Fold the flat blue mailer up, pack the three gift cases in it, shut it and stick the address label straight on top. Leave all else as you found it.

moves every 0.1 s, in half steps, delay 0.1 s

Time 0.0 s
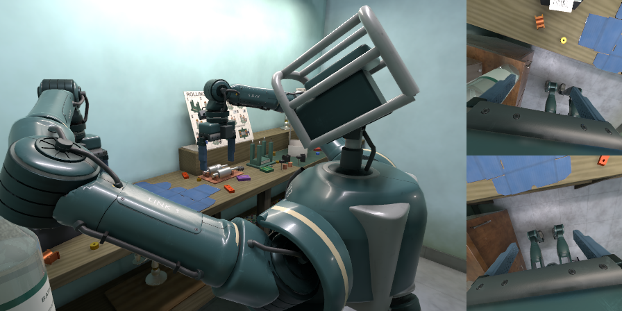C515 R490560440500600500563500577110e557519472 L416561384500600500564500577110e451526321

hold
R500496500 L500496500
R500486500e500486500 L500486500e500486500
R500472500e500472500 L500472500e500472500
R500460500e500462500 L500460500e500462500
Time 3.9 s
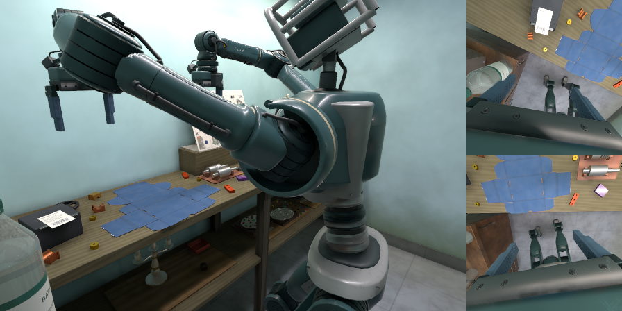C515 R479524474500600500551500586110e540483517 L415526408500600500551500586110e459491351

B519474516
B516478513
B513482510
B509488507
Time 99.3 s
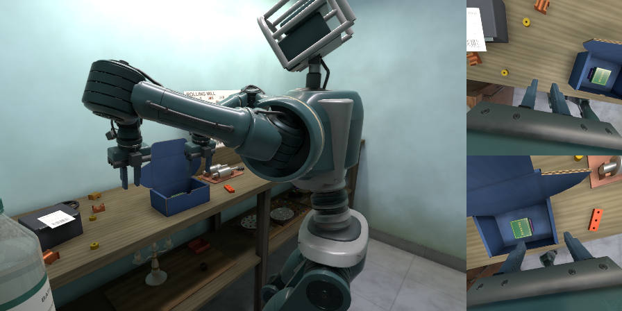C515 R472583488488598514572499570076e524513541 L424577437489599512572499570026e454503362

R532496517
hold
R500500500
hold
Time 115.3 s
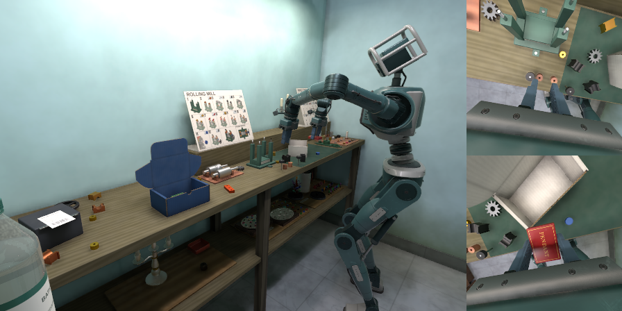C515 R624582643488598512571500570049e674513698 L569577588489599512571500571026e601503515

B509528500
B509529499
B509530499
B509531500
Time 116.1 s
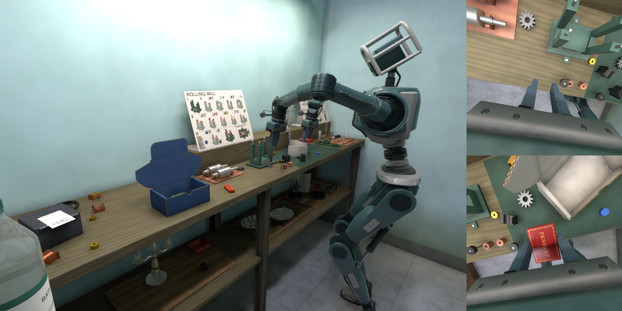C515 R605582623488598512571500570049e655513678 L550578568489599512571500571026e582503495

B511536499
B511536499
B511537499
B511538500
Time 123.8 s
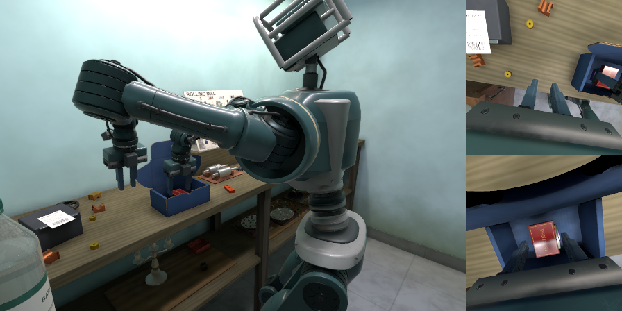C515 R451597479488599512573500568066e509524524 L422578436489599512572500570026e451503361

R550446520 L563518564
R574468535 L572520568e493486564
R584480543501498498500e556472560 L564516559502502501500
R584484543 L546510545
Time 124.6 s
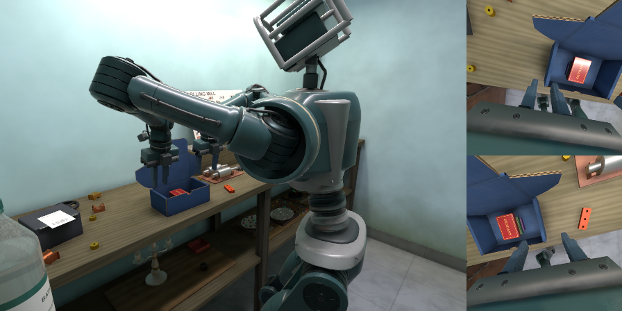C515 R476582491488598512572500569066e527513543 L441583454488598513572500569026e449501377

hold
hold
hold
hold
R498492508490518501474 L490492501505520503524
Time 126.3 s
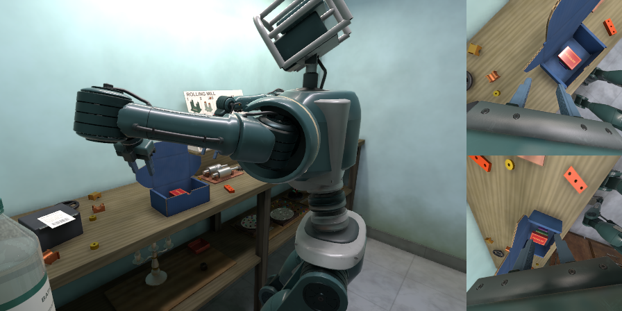C515 R476570504465591478590527466040e558520559 L427572457507589545594509467050e447515362

R494478524473548508500 L478484504514554508500e493514517
R482480520471538512500 L476484510516550504500e491520525
R469482515468526517500 L474486515518544501500
R457486509471510521500 L468490526520532493500
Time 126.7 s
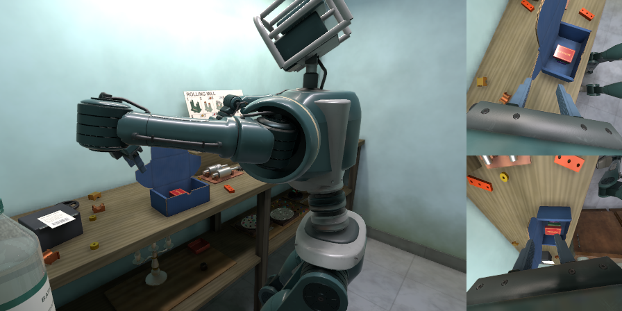C515 R473565508450582473572522434040e567522560 L422568458522584549575518436050e446520367

R452490504474500522500 L466496534522518485500
R453492502477496522500 L469498533521510482500
R462496500481496519500 L474498527517506484500
R468510487489496512500 L486498517510502490500
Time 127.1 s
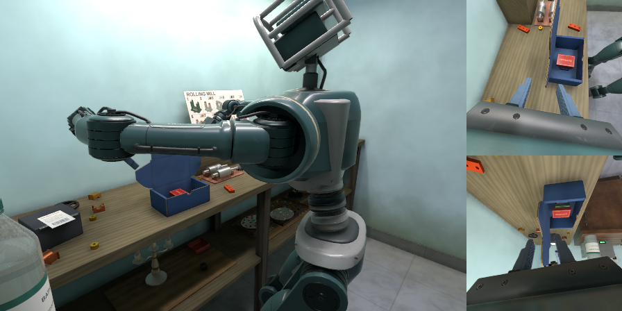C515 R463563509438567459568520429040e567527560 L415567465538572557568520429050e444527379

R471528478
R470538470 L498500499
R470538470
R475532475
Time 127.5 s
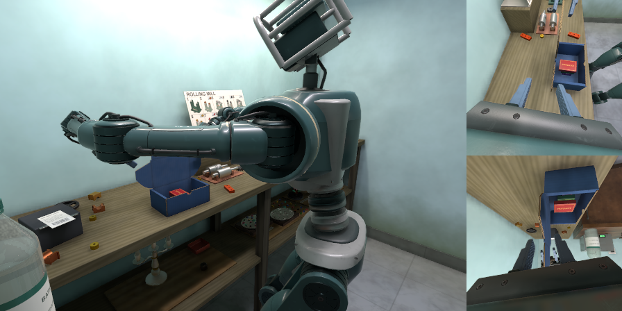C515 R457569504436563456568521430040e559530559 L414567466541569559568520429050e444528381

R483524482500500500460e472498494
R493514487e484494496 Le501494498
R501508489e496498500
R506504489e499502497
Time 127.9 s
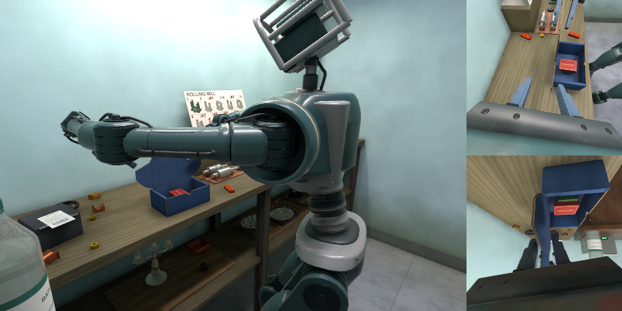C515 R453573501436563456568521430021e555530558 L413567466541569559568520430050e444527381

R507506490
R506504489
R505508491
R503504495
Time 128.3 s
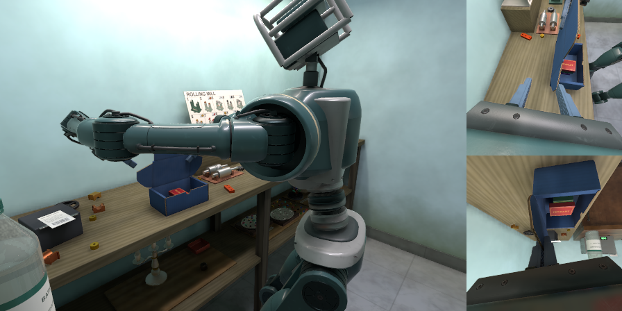C515 R455574499436563456568521430003e556531558 L414567466541569559568520429050e444526381

hold
hold
hold
L499512522
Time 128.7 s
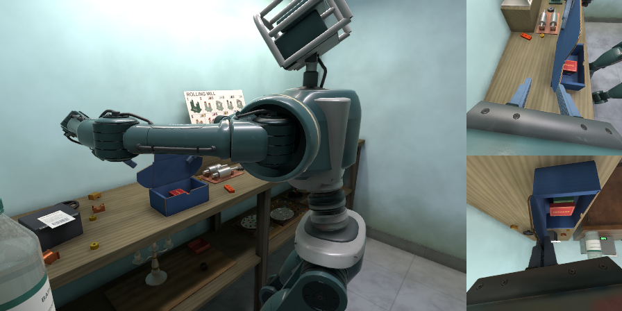C515 R455575498436563456568521430003e556531558 L414567466541569559568520430050e444526381

L501526541
L510540540
L518544521
L529534497
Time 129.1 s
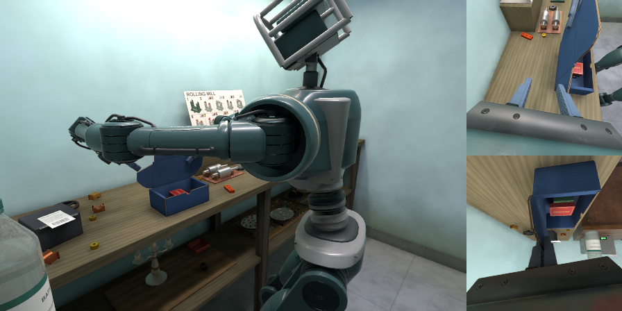C515 R455575498436563456568521430003e556531558 L415573473541569559568520429050e444529387

L538520480
L546512477
L554512484
L556512498
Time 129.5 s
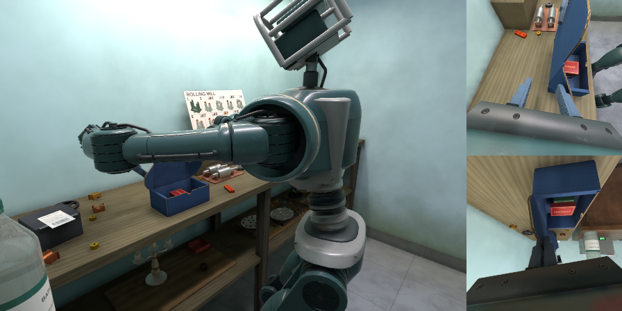C515 R455575498436563455569521431003e556531558 L425577470540569560568521430049e444532375

L552510510e501494482
Re498498499 L542504523
L528498536e498494521
L515496540
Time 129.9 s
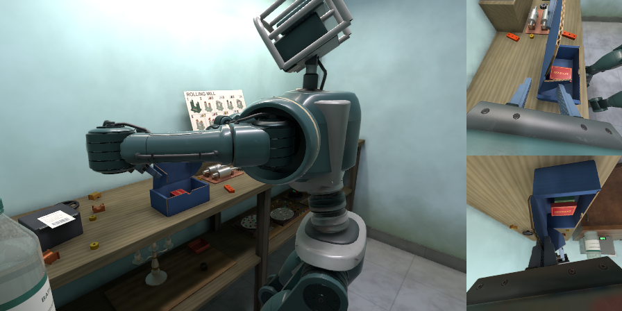C515 R455575498436563456568520430003e556532559 L433578473541569559568520430050e444530373

L507500533500500500460
L504496518502500501460
L504500505502500501460
L503502495500500500462
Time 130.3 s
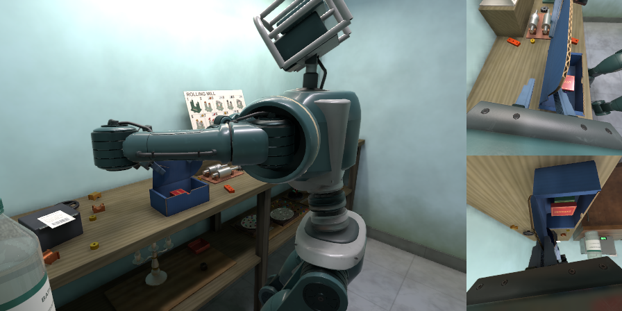C515 R455575498436563456568520430003e556531559 L435578478541569559567521429033e444531378

L503502495
hold
hold
hold
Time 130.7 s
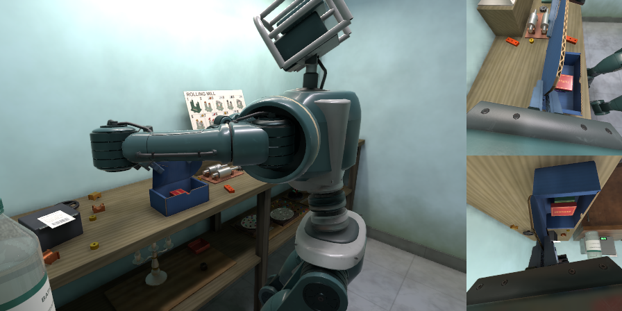C515 R455575498436563456568521430003e556531558 L436578477541570559567520429007e444531378

R501502498500502500518
hold
hold
hold
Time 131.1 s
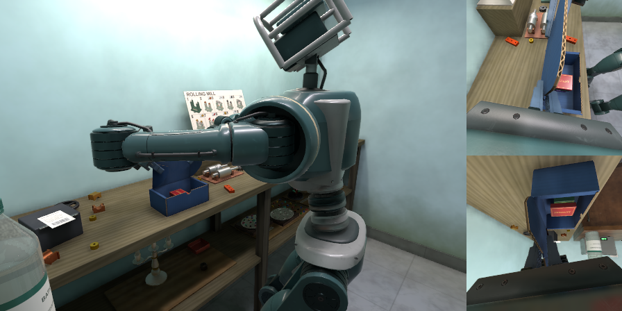C515 R455575498435563457568521430021e556531558 L436578477541570559567520429007e444531378

R501496503
R515484510
R530468521
R538458530
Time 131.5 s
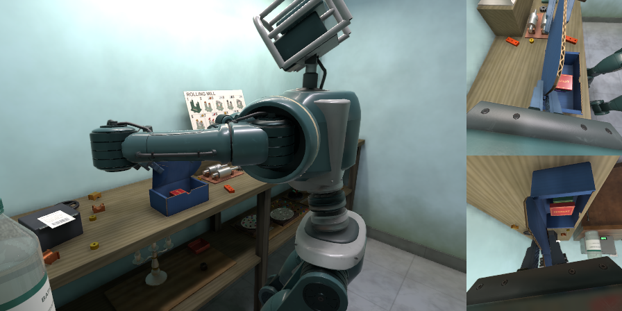C515 R458572500435563457568521429021e560530559 L436578477541570559567520429006e444531377

R536460535500498500530
R514468546
R493478555
R483488552
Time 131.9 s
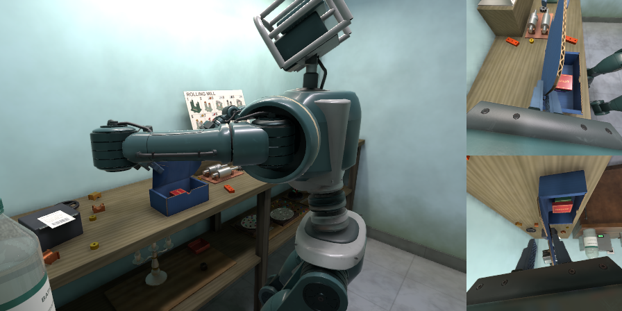C515 R462564510436563456568521430042e568529561 L436578477541570559567520429006e444531377

R483496545
R485518535
R490542527
R488558509e489512499
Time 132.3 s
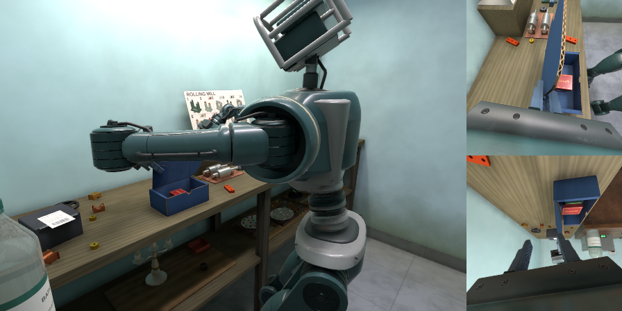C515 R459567518436563456568521430051e568530561 L436578477541570559567520429006e444531377

R486558492
R500542475
R518528462
R523518453
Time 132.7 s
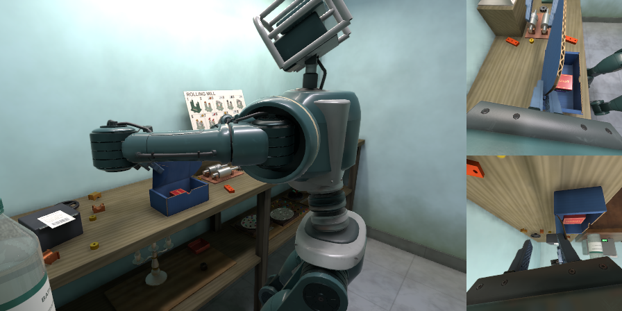C515 R458577515436563456568521430050e565533560 L436578477541570559567520429006e444531377

R520518447
R507514445
R495510445
R477504454
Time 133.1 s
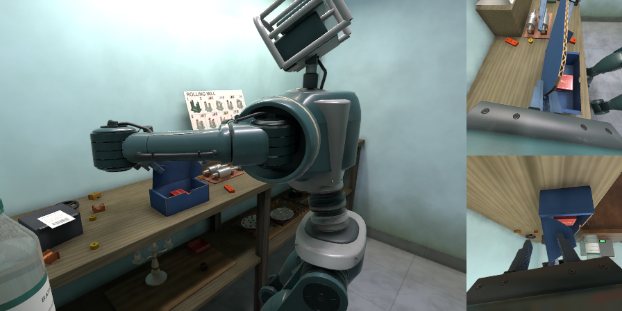C515 R461580504435563457568521430050e564533560 L436578477542570558567520428006e444531378

R465498468
R461494484
R467496494500502500460
R481498497500502500460
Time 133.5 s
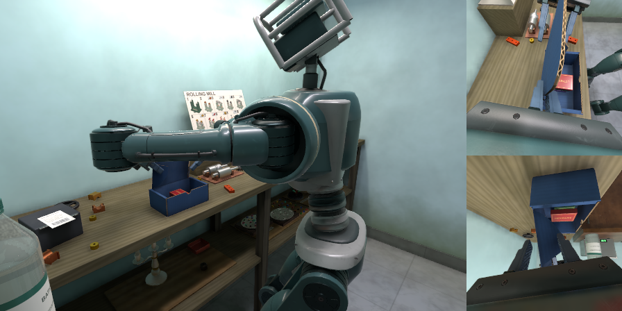C515 R453580498436563456568521430046e554533558 L435578477541570559568520429006e444531377

R495500497500500500460
R502500496500500500463
R505500496
hold
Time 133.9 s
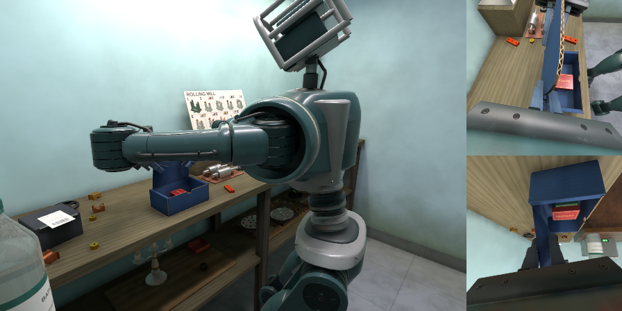C515 R453580498436563457568521430010e553533558 L436578477541570559567520429006e444531377

hold
hold
hold
hold
L500500500500496500529
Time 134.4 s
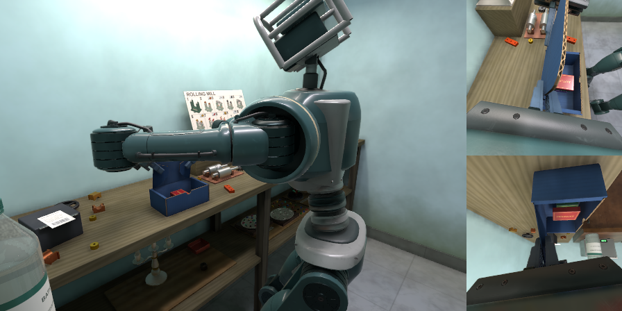C515 R453580497436564456569521430007e553533558 L436578477542570558567520428006e444531378

L501500498
L502500496
L503500495
L503500495
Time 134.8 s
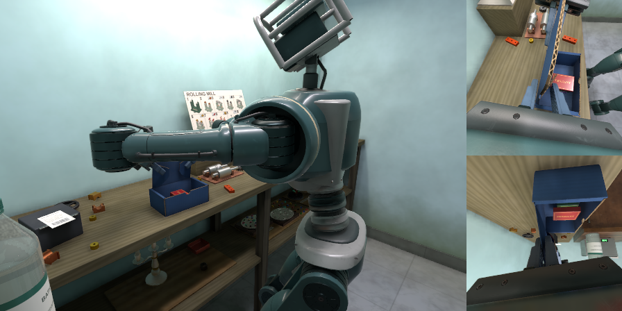C515 R453579497436563456568520430006e553533558 L436578477541570559568520429035e444531376

L501498494
L490484481
L478470470
L472462464
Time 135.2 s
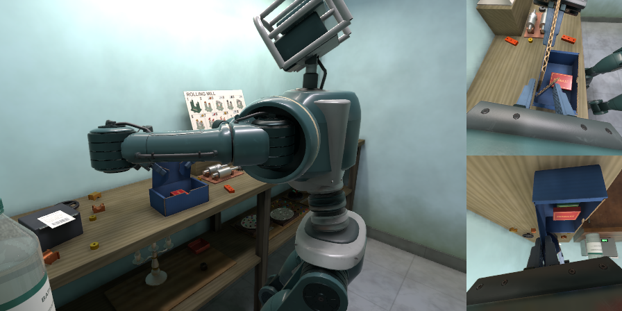C515 R453579497436563456568520430006e553533558 L435576473541570559568520429035e444530373

L470458463500500500504
L466450475498500504500e502472492
L462446491493498508500e499458515
L463450514485496515500
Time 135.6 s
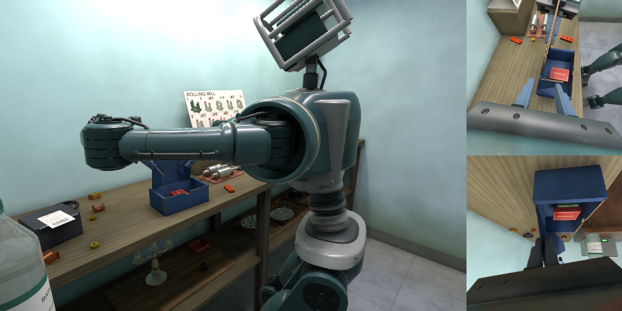C515 R453579497436563456568521430006e553533558 L429568467540570559568521430039e445526371

L467458532478494520500
L485470544474492522500
L507480547472494522500
L527492546471494521500
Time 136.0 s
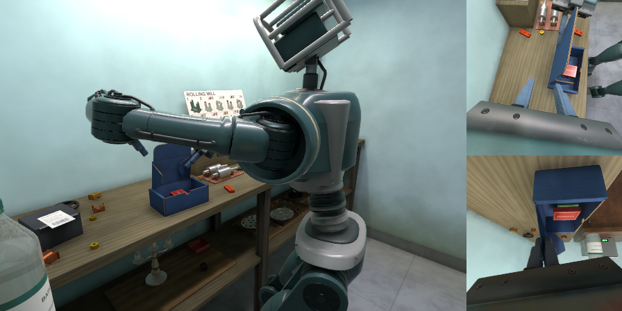C515 R453579497436563456568521430006e553533558 L423558473527583549568520429039e445516381

L544498549471494521500
L551500548472496519500e523452571
L551500548472496519500
L551500548472494519500
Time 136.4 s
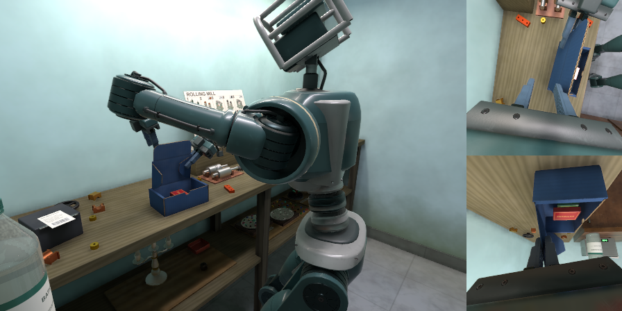C515 R453579497436563457568521430006e553533558 L431557483512595530568514428039e449506396

L550500547472494519500
L544498540474496515500
L538500530480498512500
L536506501488498505500e516486520
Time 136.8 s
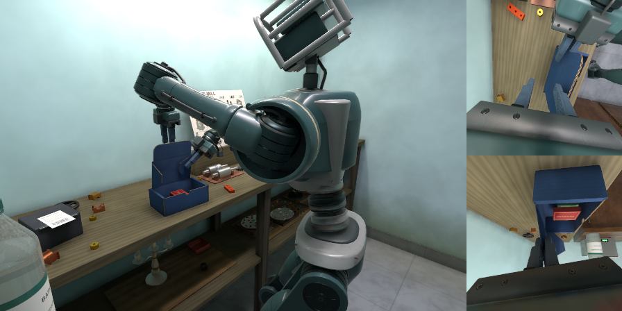C515 R453579497436563457568521430006e553533558 L441557493498600510569508428039e457500415

L538516473492500498500e498484483
R500502500 L534526462494500494500
L532538465491500491500
L525550475491500488500
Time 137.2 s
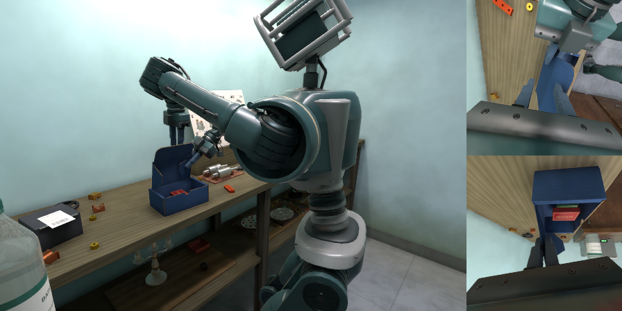C515 R454580496436563456569521430006e553533558 L449559490497600503569504428039e458497415

L517556484490500490500
L508552493493500492500
R495500504498502499530 L503544499495500493500
R498500504 L502530501
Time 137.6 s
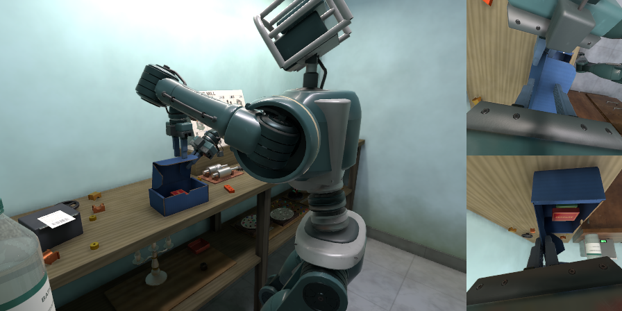C515 R454580496436564456569521431006e553533558 L452569486503600496570495428039e456502415

R499500502
R503500499
R504498497
R504500497 L499504502
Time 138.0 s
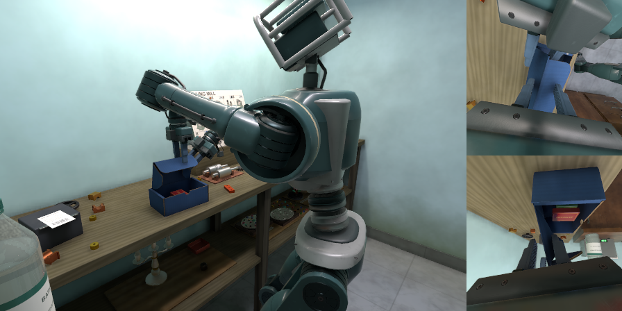C515 R454580497436564456568521430035e553533558 L453572486505600495570493429040e456505416

R505498498 Le503496504
R518484509
R529470522500500500464
R535462532
